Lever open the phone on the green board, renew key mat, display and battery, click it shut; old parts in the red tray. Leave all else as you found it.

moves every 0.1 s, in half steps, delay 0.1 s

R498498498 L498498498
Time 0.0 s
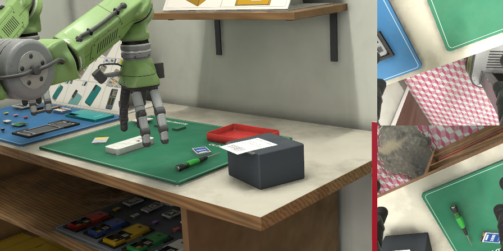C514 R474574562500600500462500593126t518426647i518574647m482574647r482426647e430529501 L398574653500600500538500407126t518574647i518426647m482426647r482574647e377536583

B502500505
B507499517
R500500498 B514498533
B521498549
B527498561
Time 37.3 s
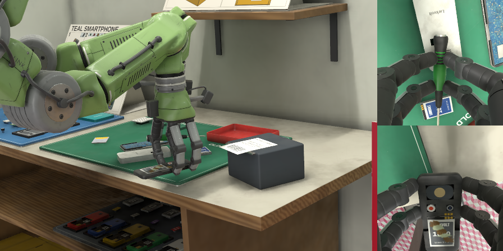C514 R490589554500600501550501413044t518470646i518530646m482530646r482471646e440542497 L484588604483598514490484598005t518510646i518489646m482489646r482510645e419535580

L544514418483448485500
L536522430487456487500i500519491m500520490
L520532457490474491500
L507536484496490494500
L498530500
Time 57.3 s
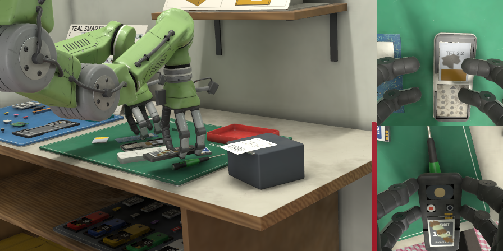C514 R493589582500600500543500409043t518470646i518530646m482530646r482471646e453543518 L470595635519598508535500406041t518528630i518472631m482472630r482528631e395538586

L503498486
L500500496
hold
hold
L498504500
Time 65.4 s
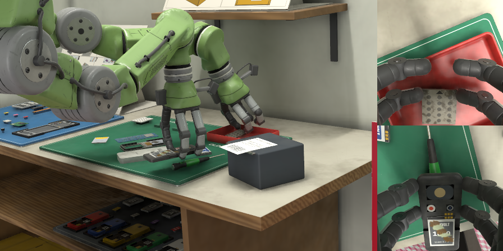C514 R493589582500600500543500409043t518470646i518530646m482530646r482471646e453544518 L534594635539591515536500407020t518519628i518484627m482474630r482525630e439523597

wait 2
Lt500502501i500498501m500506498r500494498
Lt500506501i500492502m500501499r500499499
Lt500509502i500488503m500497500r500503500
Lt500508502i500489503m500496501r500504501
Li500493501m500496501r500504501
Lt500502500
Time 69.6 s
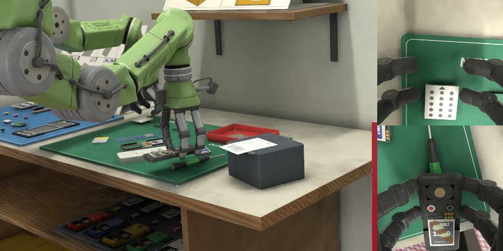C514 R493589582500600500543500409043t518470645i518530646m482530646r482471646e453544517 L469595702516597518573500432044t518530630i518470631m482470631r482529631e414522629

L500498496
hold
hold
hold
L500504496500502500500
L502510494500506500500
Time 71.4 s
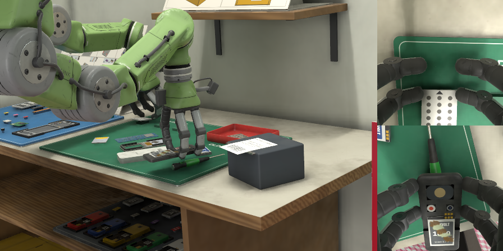C514 R493589582500600500543500409043t518470645i518530646m482530646r482471646e453544517 L470598702517597517571500429028t518522630i518479629m482475631r482525631e415522629

hold
hold
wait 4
L498490498i500501500m500507497r500493497
L498484494t500498499i500503499m500509496r500491496
Rt500513497i500480494m500479494e502498502 L499484478502502500500e493528480
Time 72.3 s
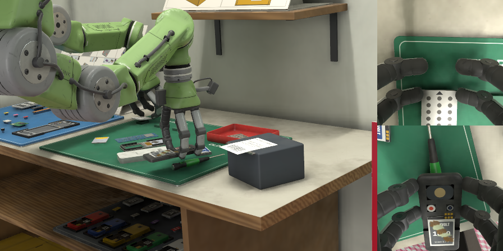C514 R493589582500600500543500409043t518470645i518530646m482530646r482471646e453544517 L470597702517597517571500429026t518522629i518481628m482474631r482525631e415522629

L500486456502506500500e486544461
L500492428504512500500e479556441
L501492406504516500500
L500498390504518502500
L500498386504520502500
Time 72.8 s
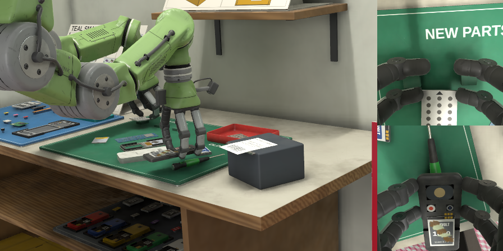C514 R493589582500600500543500409044t518470646i518530646m482530646r482471646e453543517 L470594686519597518564502423022t518520628i518483628m482474631r482525631e410533617

L500500386504520502500
L500500386504520502500
L502498386504520502500
L502498388504520500500
L502498388502520500500
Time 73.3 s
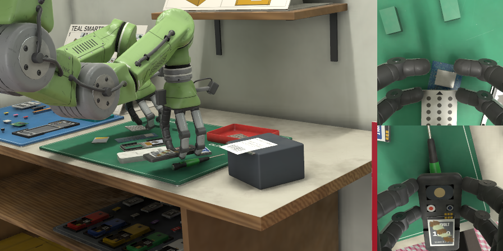C514 R493589582500600500543500409044t518470646i518530646m482530646r482471646e453543517 L471594656521596520549507413022t518520628i518483628m482475631r482525631e401544596

L500500394502520502500
L501502412502516502500
L499506436502512500500
L500506466
L499504488
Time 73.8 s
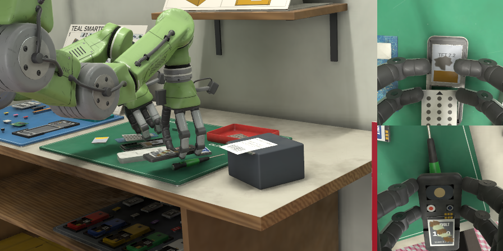C514 R493589582500600500543500409044t518470646i518530646m482530646r482471646e453543517 L471594634523595519537510408022t518520628i518483628m482475631r482525631e393548582

L500500498
hold
hold
hold
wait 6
L498500498502502496500
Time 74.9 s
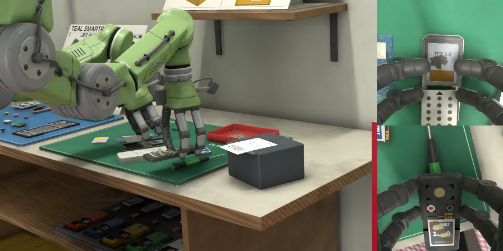C514 R493589582500600500543500409044t518470646i518530646m482530646r482471646e453543517 L471595634523595519537509407022t518520628i518483628m482475631r482525631e392548582

L498502498502502492500
L496504498505502488500
L498502498505502488500
L496504498505502488500
L498502500503502490500
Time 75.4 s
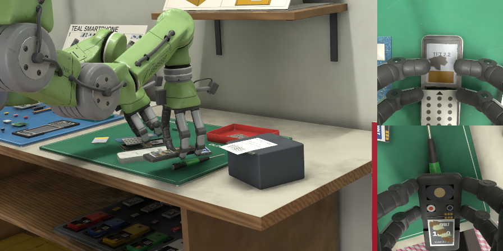C514 R493589582500600500543500409044t518470646i518530646m482530646r482471646e453543517 L471595634530593521536509407022t518520628i518483628m482475631r482525631e388550580

L498504500502500492500
L498504500502500494500
L498506498
L498506498
hold
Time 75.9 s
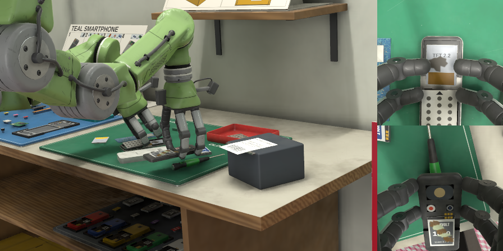C514 R493589582500600500543500409044t518470646i518530646m482530646r482471646e453543517 L471597634536591523536509407022t518520628i518483628m482475631r482525631e385552578

hold
L500500498496500498500
L500500498494500496500
L498500498492500496500
L498500500492500498500
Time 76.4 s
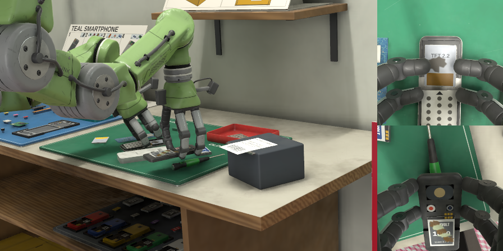C514 R493589582500600500543500409044t518470646i518530646m482530646r482471646e453543517 L471597634537591521536506407022t518520628i518483628m482475631r482525631e385552578

L498500498
hold
hold
L496498498
hold
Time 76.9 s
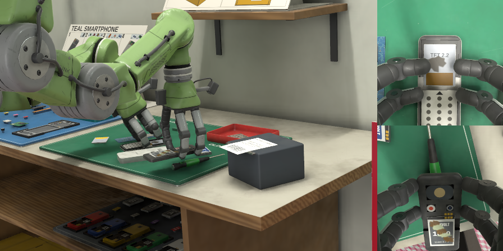C514 R493589582500600500543500409044t518470646i518530646m482530646r482471646e453543517 L471598633538591517536503407022t518520628i518483628m482475631r482525631e385552579

L496498498
L496500498
hold
L498502498
hold
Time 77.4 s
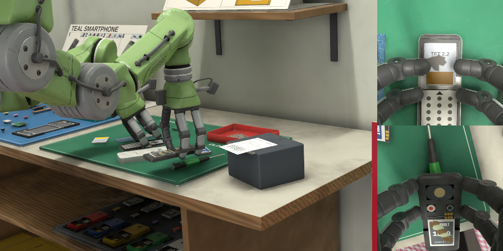C514 R493589582500600500543500409044t518470646i518530646m482530646r482471646e453543517 L471598633538591517536503407022t518520628i518483628m482474631r482525631e384553578

hold
hold
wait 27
Lt500503501i500497501m500506498r500495498
Lt500506502i500492503m500501500r500500499
Lt500507502i500490503m500498500r500502500
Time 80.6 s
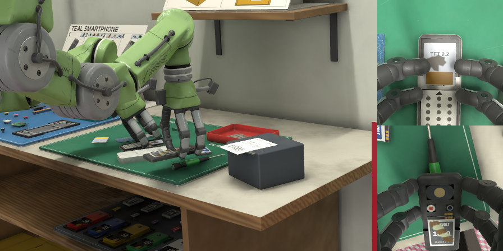C514 R493589582500600500543500409044t518470646i518530646m482530646r482471646e453543517 L471598633538591517536503407024t518522629i518482628m482474631r482525630e384553578

Lr500503501
hold
Lr500503501
Lr500504501
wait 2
L500500500r500503502
L502500500498500502500
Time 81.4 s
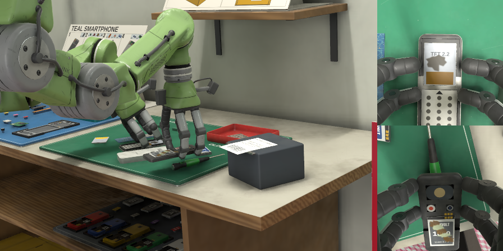C514 R493589582500600500543500409044t518470646i518530646m482530646r482471646e453543517 L471598633538591517536503407039t518528631i518473631m482472631r482528630e384553578

L504500500496500506500
L504500500498500508500
L504500500498500508500
L504500500498500508500r500501501
L504500502498500506500
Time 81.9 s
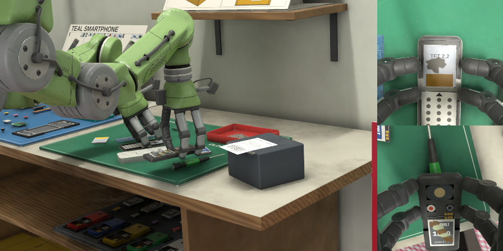C514 R493589582500600500543500409044t518470646i518530646m482530646r482471646e453543517 L471598633533593515536502407039t518528631i518473631m482472631r482528631e388551580

L502500500496498506500
L502500500496498508500r500500501
L504498500498500508500
L504498502498500506500
L504498502498500506500
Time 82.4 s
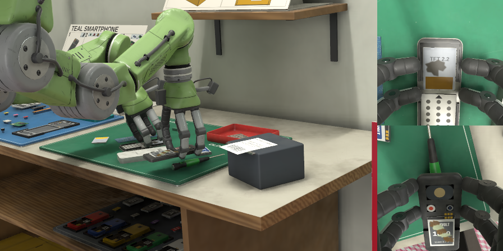C514 R493589582500600500543500409044t518470646i518530646m482530646r482471646e453543517 L472599634527596512536501407039t518528631i518473631m482472631r482529631e392549583

L502500500496500508500r500499499
L502498500496500508500
L502498500496500506500
L502500500498500504500
L502504500500498504500
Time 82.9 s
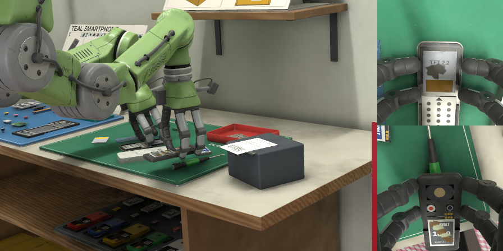C514 R493589582500600500543500409044t518470646i518530646m482530646r482471646e453543517 L473599634521597508536500407039t518528631i518473631m482472631r482528631e396547586

L500506500
L500506498500500500500
L498504498
hold
hold
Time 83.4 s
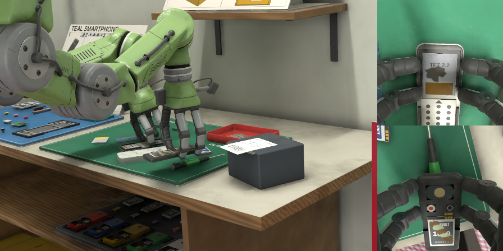C514 R493589582500600500543500409044t518470646i518530646m482530646r482471646e453543517 L474599634519598508536500407039t518528631i518473631m482472630r482528630e398547587

Lt500496500i500504500m500504500r500496500
Lt500490500i500510500m500510500r500490500
Lt500489500i500512500m500512500r500488500
Lt500501500i500500499m500501500r500501500
Lt500505499i500499498m500502498r500498498
Lt500504499i500500498m500504497r500496497
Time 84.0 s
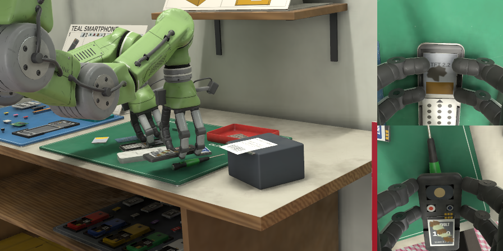C514 R493589582500600500543500409044t518470646i518530646m482530646r482471646e453543517 L473599634519598508536500407025t518521631i518481630m482476631r482524631e398547587

Lt500500499
Lt500496499i500505499m500507498r500493498
hold
hold
hold
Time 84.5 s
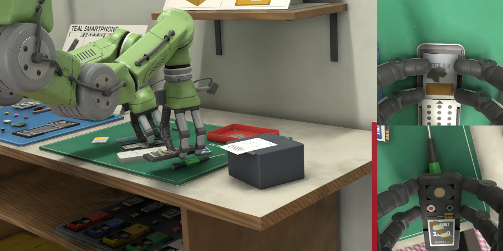C514 R493589582500600500543500409044t518470646i518530646m482530646r482471646e453543517 L473600634519598508536500407020t518520629i518484628m482476630r482524630e398547587

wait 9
L498496498i500501499m500509497r500491497
L498486498t500498499i500503499m500510497r500490497
L498472498m500511496r500489496
L504460498
L528458497
L558464495500500498500
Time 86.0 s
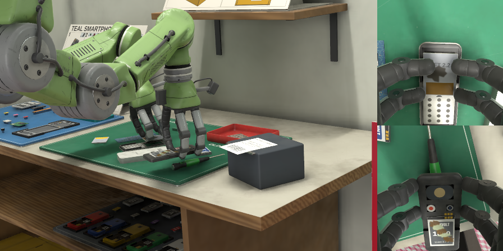C514 R493589582500600500543500409044t518470646i518530646m482530646r482471646e453543517 L474595634520598508536500407015t518518628i518487627m482476631r482523631e398546587

L585480492502500496500
L601492491502500496500
L605496491502500494500
L607496492
Rt500513497m500478493 L605496489502500494500
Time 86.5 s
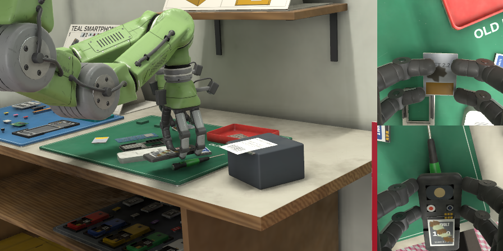C514 R493589582500600500543500409044t518470646i518530646m482530646r482471646e453543517 L496590633522597509536500407014t518518628i518488627m482476631r482523631e414539592

L605496489502500492500
L601498491502500492500
L595498493502500492500
L574504494
L550510495
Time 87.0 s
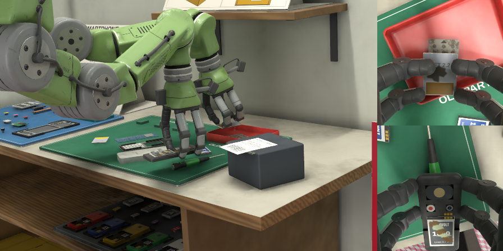C514 R493589582500600500543500409044t518470646i518529646m482530646r482470646e453543517 L523590631525596510537501407014t518518628i518488627m482476631r482523631e435526595

L524508497
hold
hold
hold
hold
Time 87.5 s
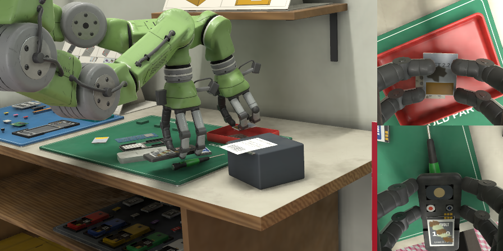C514 R493589582500600500543500409044t518470646i518529646m482530646r482470646e453543517 L530592631526596511537500407014t518518628i518488627m482476631r482523631e442520596

hold
L496498502
hold
hold
hold
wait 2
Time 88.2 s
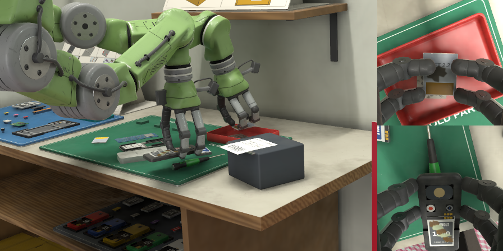C514 R493589582500600500543500409044t518470646i518529646m482530646r482470646e453543517 L530592631527596511536500407014t518518628i518488627m482476631r482523631e441521596

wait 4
L496508500
L496518500
L496520500
L498514500
L496510498
L496506498
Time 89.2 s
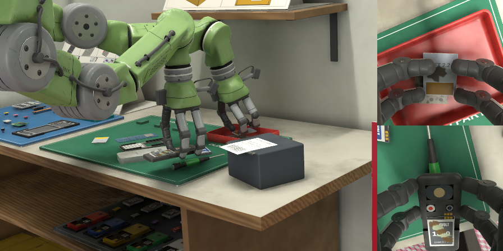C514 R493589582500600500543500409044t518470646i518529646m482530646r482470646e453543517 L530596631527596511537500407014t518518628i518488627m482476631r482523631e442521597

hold
hold
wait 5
Lm500510496r500490496
Lt500503501i500496501m500507497r500493497
Lt500507502i500489503m500500499r500500499
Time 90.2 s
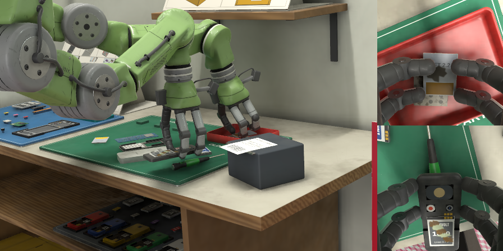C514 R493589582500600500543500409044t518470646i518529646m482530646r482470646e453543517 L530597631527596511536500407014t518518628i518487627m482476631r482523631e442521597

Lt500509502i500486503m500497500r500504500
Lm500496500
hold
hold
hold
hold
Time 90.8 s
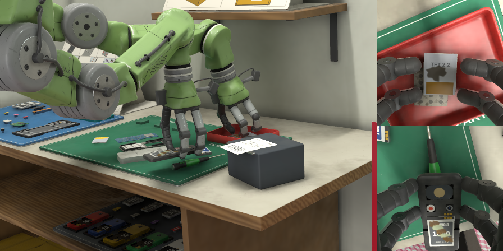C514 R493589582500600500543500409044t518470646i518529646m482530646r482470646e453543517 L530597631527596511536500407038t518527630i518473630m482473630r482527630e442521597

hold
L496496500
L496490500
L496482500500498498500
L490472499500492498500
L480470501500478500500
L464478506500456502500
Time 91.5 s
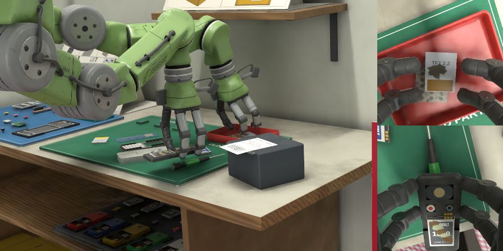C514 R493589582500600500543500409044t518470646i518529646m482530646r482470646e453543517 L529593631527596512540500409038t518527630i518473630m482473630r482527630e440523596

L449490509500434502500
Ri500481495m500479494r500520494 L441498511500422502500
L439500511500420502500
L439500513498418502500
L439500513498418502500
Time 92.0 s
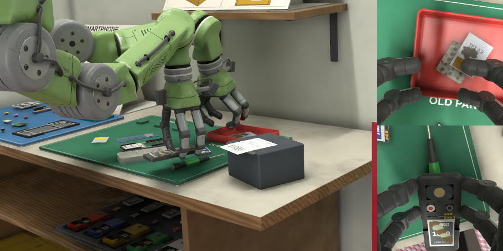C514 R493589582500600500543500409044t518470646i518529646m482530646r482470646e453543517 L517591634516596523582500443038t518527630i518473630m482473630r482527630e434530592

L439500515498418502500
L439500515498418502500
L439498515498418502500
L437500513500420502500
L437500515500420500500
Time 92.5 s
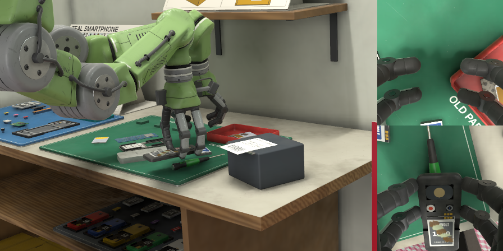C514 R493589582500600500543500409044t518470646i518529646m482530646r482470646e453543517 L500591638495597526598500520038t518527630i518473630m482473630r482527630e430532593

L439498517498418500500
L439498515498418500500
L439500515498418502500
L437500515498420500500
L439498517498420500500
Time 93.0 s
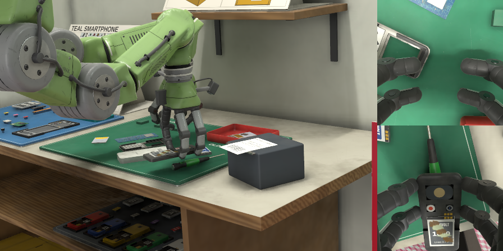C514 R493589582500600500543500409044t518470646i518529646m482530646r482470646e453543517 L485591641481597516564500577038t518527630i518473630m482473630r482527630e427533597

L437500517500420500500
L439498517500420500500
L437498515500420500500
L437498515500420500500
L437500515500420498500
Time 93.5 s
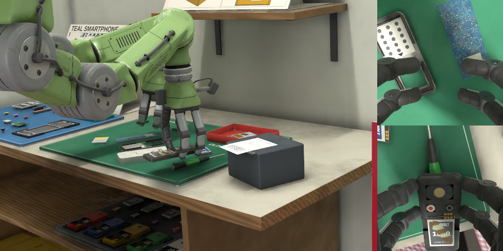C514 R493589582500600500543500409044t518470646i518529646m482530646r482470646e453543517 L469591645477597499496500600038t518527630i518473630m482473630r482527630e420536602

L437500515500420498500
L437500515500420500500
L437500513500420500500
L437498513500420500500
L437500513500422500500
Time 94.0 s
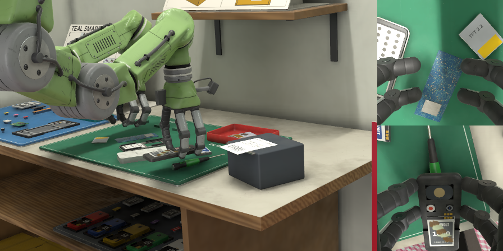C514 R493589582500600500543500409044t518470646i518529646m482530646r482470646e453543517 L453591649485598485430500571038t518527630i518473630m482473630r482527630e408541605

L437500513500422500500
L441504513502428500500
L458516508502446500500
L476526503500468500500
L490518501
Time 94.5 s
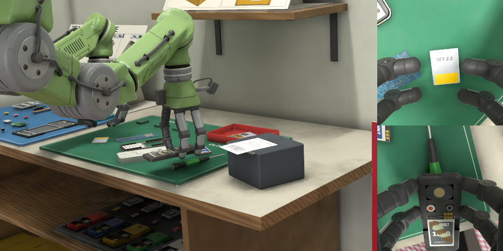C514 R493589582500600500543500409044t518470646i518529646m482530646r482470646e453543517 L439593652498598480401500514038t518527630i518473630m482473630r482527630e396546603

hold
hold
hold
hold
hold
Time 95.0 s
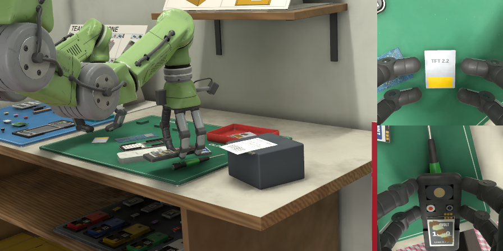C514 R493589582500600500543500409044t518470646i518529646m482530646r482470646e453543517 L438595652498598479400500509038t518527630i518473630m482473630r482527630e395548603

hold
L500500496
hold
L500498498
hold
L498498498500498500500
L498504498500496500500
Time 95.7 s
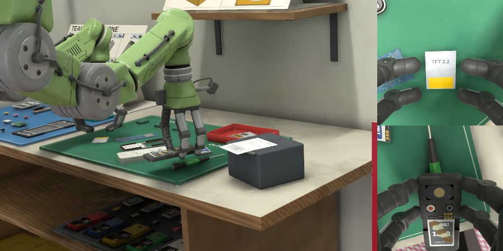C514 R493589582500600500543500409044t518470646i518529646m482530646r482470646e453543517 L438595652498598479400500509038t518527630i518473630m482473630r482527630e395549603

L498514498500494500500
L498518500
L498512500500498500500
L498508498e500498500
Re500498502 L498506498e498494498
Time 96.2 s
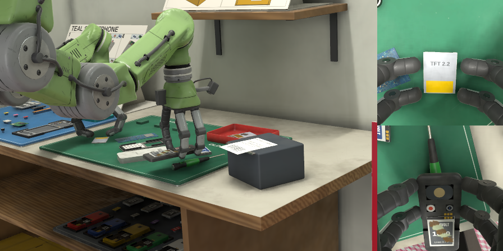C514 R493589582500600500543500409044t518470646i518529646m482530646r482470646e453543517 L437599652499598479400500505038t518527630i518473630m482473630r482527630e395551602

L498504498e500498498
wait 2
L500498498
Lt500498500
Lt500493500i500506500m500506500r500494500
Lt500488500i500511500m500512500r500488500
